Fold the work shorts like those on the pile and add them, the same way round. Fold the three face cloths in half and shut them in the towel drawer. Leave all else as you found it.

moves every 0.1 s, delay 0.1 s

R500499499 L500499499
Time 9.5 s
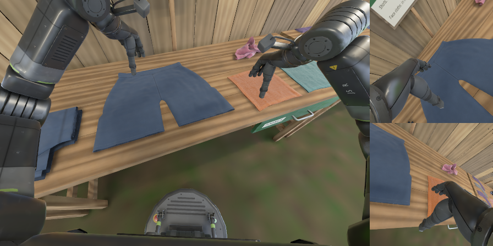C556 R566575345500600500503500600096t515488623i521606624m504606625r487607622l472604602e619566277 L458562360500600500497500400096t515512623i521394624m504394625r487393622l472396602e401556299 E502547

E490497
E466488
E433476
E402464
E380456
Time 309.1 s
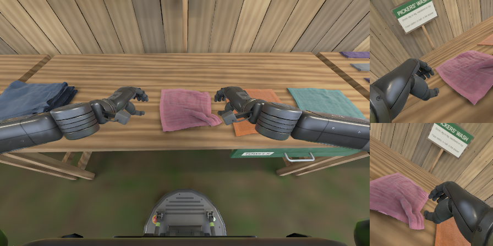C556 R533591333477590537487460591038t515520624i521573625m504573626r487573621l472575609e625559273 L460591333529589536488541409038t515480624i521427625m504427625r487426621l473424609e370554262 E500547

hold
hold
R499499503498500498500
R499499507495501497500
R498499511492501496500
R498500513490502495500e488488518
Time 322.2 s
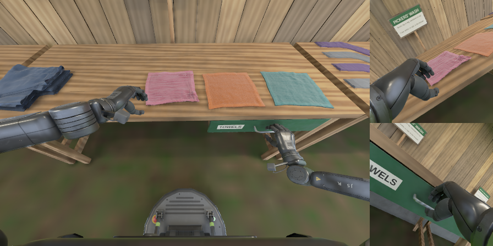C556 R606639330499567574499426567026t515527624i521568625m504569626r487569621l472571609e636563243 L460590333529589536488541410038t515480624i521427625m504427625r487426621l473424609e370554262 E500547

R500508506
R500506505
hold
hold
hold
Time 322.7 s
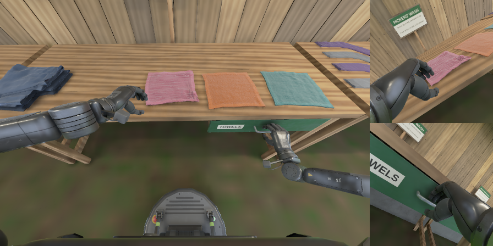C556 R606643333500567574500426567028t515526625i521568625m504568626r487569621l472571609e635566247 L460590333529589536488541410038t515480624i521427625m504427625r487426621l473424609e370554261 E500547

Rt500504500i500498501m500496500r500498500l501497500
Rt500506500i500496501m500494500r500495500l501495500
Rt500506500i500495500m500494500l500495500
Rt500505500i500493500m500494500r500495500l500496500
Rt500505500i500493500m500494500r500495500l500496500
Rt500505500i500494500m500494500l500496500
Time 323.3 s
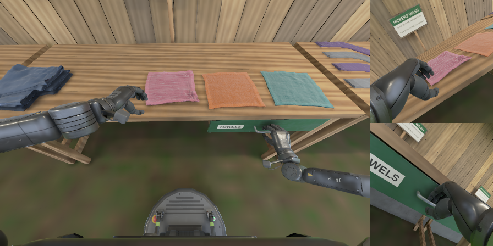C556 R606643333500567574500426567015t515532625i521563626m504561626r487564621l472565609e635566247 L460590333529589536488541410038t515480624i521427625m504427625r487426621l473424609e370554261 E500547

Rt500505499i500493499m500494499r500495500l500496500
Rt500505499i500493499m500494499r500495500l500496500
Rt500505500i500494500m500499500r500499500l500496500
Ri500500499r500501500l500496500
Rt501512495i499492496m500496497r500497499l500492500
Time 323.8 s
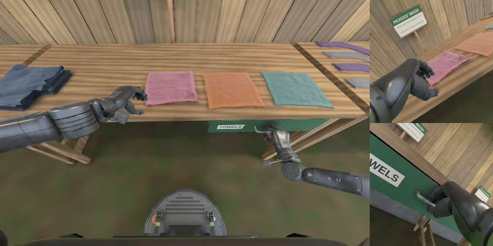C556 R606643333500567574500426567001t515538624i521555626m504554626r487558622l472559609e635566247 L460590333529589536488541410038t515480624i521427625m504427625r487426621l473424609e370554261 E500547

Rt503526487i499484492m500491495r501495498
Rt505535478i498478489m501488493r501494498l501495500
Rt505534480i498480490m501490495r501495498l502496499
Rt505534480l501495498
Rm500492496
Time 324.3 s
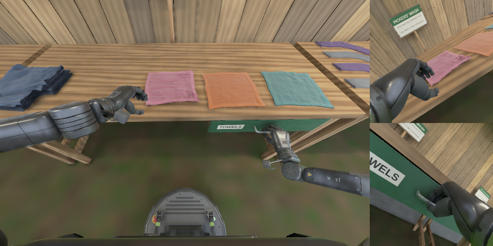C556 R606643334501567574499426567000t515542623i522552624m505552624r488557621l472555610e635566247 L460590332529589536488541410038t515480624i521427625m504427625r487426621l473424609e370554261 E500547

Rt505533481
Ri499481491l502495499
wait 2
R500498494
R500498489
R500498483
R500498477
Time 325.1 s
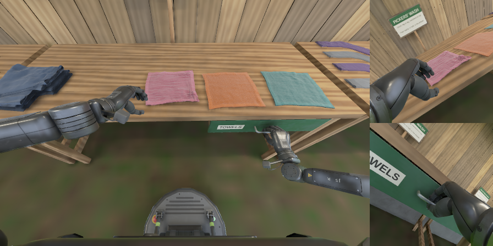C556 R606643332501567574498426567000t515542623i521553625m505552625r488557621l472555610e635566247 L460590332529589536488541409038t515480624i521427625m504427625r487426621l473424609e370554261 E500547

R500498474m500492496l503494498
R500498475
R500498475
R500498475
R500498475
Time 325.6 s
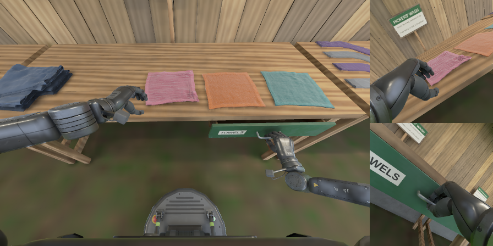C556 R606643324501567574498426567000t515542623i521553625m505552625r488557621l472555610e636564242 L460590332529589536488541410038t515480624i521427625m504427625r487426621l473424609e370554261 E500547

R500498475
R500498475
R500498475
R500498475
R500498475
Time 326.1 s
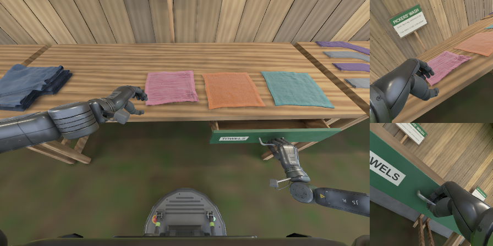C556 R606643315501567574498426567000t515542623i521553625m505552625r488557621l472555610e637563239 L460590332529589536488541410038t515480624i521427625m504427625r487426621l473424609e370554261 E500547

R500498476
R500498475
R500498475
R500498475
R500498475
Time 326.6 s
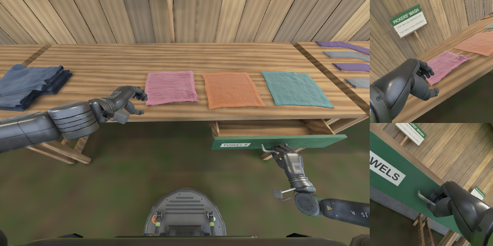C556 R606643306501567574499426567000t515542623i521553625m505552625r488557621l472555610e637561235 L460590332529589536488541410038t515480624i521427625m504427625r487426621l473424609e370554261 E500547

R500498475t505532482m499493496r500495498l503494497
R500498475
R500498475
R500497475
R500497475
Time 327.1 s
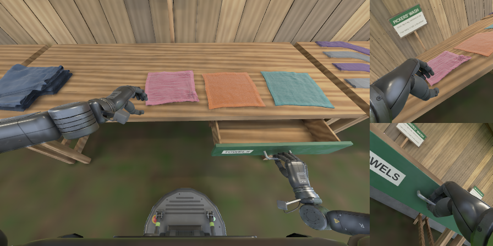C556 R606643296500567574498426567000t515542623i521553625m503552625r487557621l472556609e638560232 L460590332529589536488541410038t515480624i521427625m504427625r487426621l473424609e370554261 E500547

R500497475
R500497475m501494497l503495498
R500497475
R500497475
R500497476
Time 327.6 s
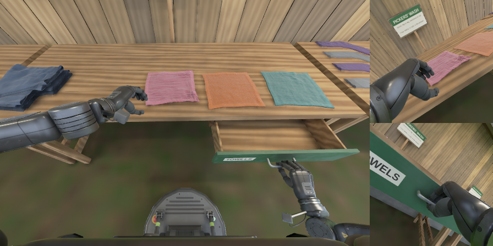C556 R607643288500567574499426567000t515542623i521553625m503552625r487557621l472556609e638559231 L460590332529589536488541410038t515480624i521427625m504427625r487426621l473424609e370554261 E500547

R500497478
R500497481
R499497484
R499497488
Rt504531483
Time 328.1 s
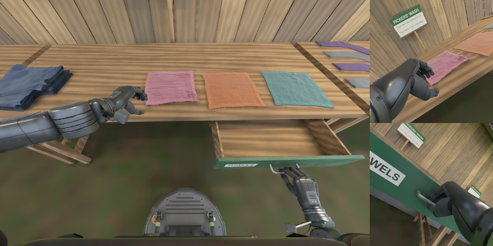C556 R607643282500567574499426567000t515542623i521553625m503552625r487557621l472556609e638559231 L460590332529589536488541410038t515480624i521427625m504427625r487426621l473424609e370554261 E500547

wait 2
R499497492
R500497490
R500497488
R499497487
R499497487
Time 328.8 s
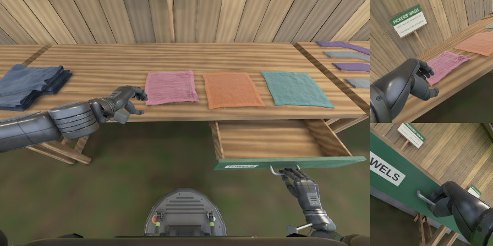C556 R607643281500567574499426567000t515542623i521553625m503552625r487557621l472556609e638559230 L460590332529589536488541410038t515480624i521427625m504427625r487426621l473424609e370554261 E500547

R499497487
R500497486
R500497486
R499497487
R499497487
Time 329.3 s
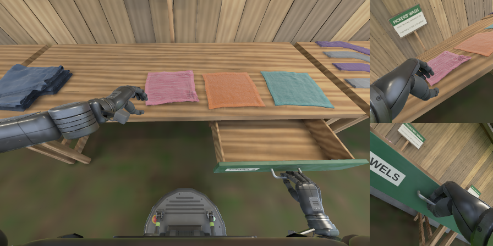C556 R607643277500567574499426567000t515542623i521553625m503552625r487557621l472556609e638559230 L460590332529589536488541410038t515480624i521427625m504427625r487426621l473424609e370554261 E500547

R499497487
R500497487
R499497487
R499497487
R499497487
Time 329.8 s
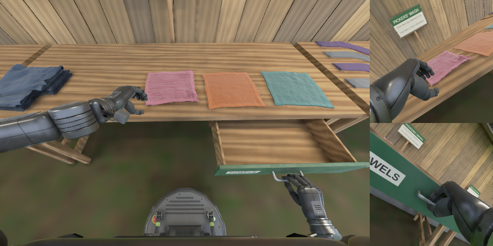C556 R607643275500567574499426567000t515542623i521553625m503552625r487557621l472556609e638560230 L460590332529589536488541410038t515480624i521427625m504427625r487426621l473424609e370554261 E500547

R499497487
R499497487
R499497486
R499497486
R499497487
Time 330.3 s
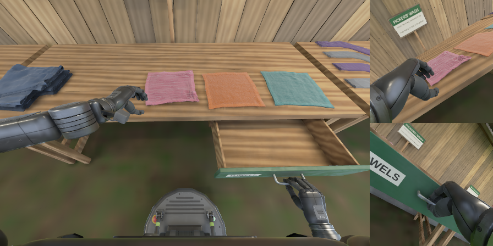C556 R607643272500567574499426567000t515542623i521553625m503552625r487557621l472556609e638560230 L460590332529589536488541410038t515480624i521427625m504427625r487426621l473424609e370554261 E500547

R499497487
R499497487
R499497486
R499497487
R499497487
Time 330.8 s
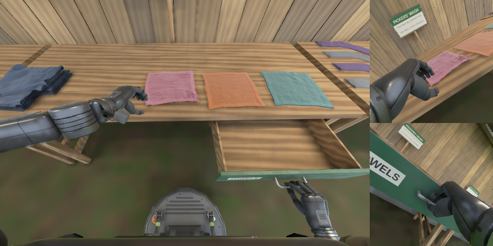C556 R607643268500567574499426567000t515542623i521553625m503552625r487557621l472556609e638561230 L460590332529589536488541410038t515480624i521427625m504427625r487426621l473424609e370554261 E500547

R499497487t504530483r501494498l502494498e500500495
R499497487
R499497486
R499497487
R499497487
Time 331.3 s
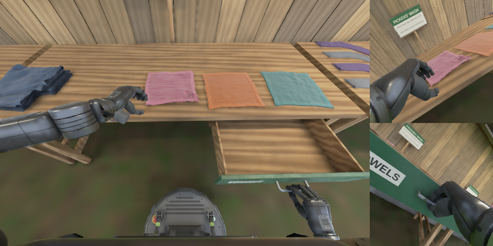C556 R607643265500567574499426567000t515542623i521553625m503552625r487557622l472556609e638561229 L460590333529589536488541410038t515480624i521427625m504427625r487426621l473424609e370554261 E500547

R499497487
R499497487
R499497487
R499497487
R499497487
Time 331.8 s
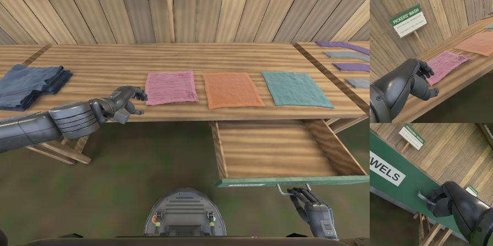C556 R607643262500567574499426567000t515542623i521553625m503552625r487557622l472556609e637562229 L460590333529589536488541410038t515480624i521427625m504427625r487426621l473424609e370554261 E500547

R499497487
R499497487
R499497487
R499497488t504530484r501494497l502493497
R499497490
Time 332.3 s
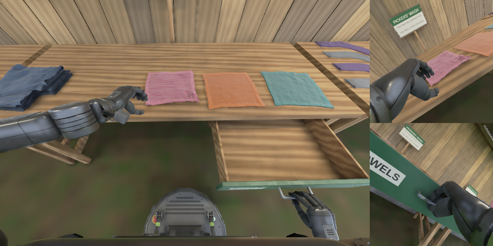C556 R607643259500567574499426567000t515542623i521553625m503552625r487557622l472556609e637563229 L460590333529589536488541410038t515480624i521427625m504427625r487426621l473424609e370554261 E500547

Rm501495498
hold
hold
R499497493
R499497490
R499497488
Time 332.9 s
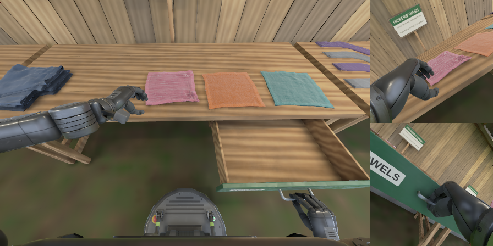C556 R607643258500567574499426567000t515542623i521553625m504551625r488557621l472556609e637563229 L460590333529589536488541410038t515480624i521427625m504427625r487426621l473424609e370554261 E500547

R499497487
R499497487
R499497487e500501495
R499497487
R499497487
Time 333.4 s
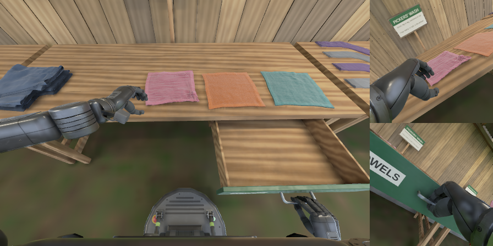C556 R607643255500567574499426567000t515542623i521553625m504551625r488557621l472556609e637564228 L460590332529589536488541410038t515480624i521427625m504427625r487426621l473424609e370554261 E500547

R499497487
R499497487
R499497487
R499497487
R499497487
